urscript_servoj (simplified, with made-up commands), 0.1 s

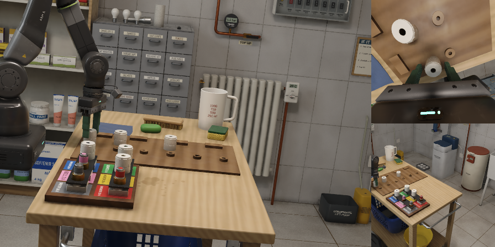R joints -16 26 127 0 27 37, 333 9 896, 0 0 -100, -36 -93 0, 58. Torso joints 476. Base. Camera 502 -1957 1447, 7 97 -24, 99 -4 10
servoj([-0.2735, 0.4603, 2.2139, -0.0034, 0.4664, 0.6433])
rq_move(120)
set_torso([0.476])
set_base([0.000, 0.000, 0.0000])

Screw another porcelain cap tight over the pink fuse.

servoj([-0.2738, 0.4622, 2.2122, -0.0035, 0.4668, 0.6350])
rq_move(185)
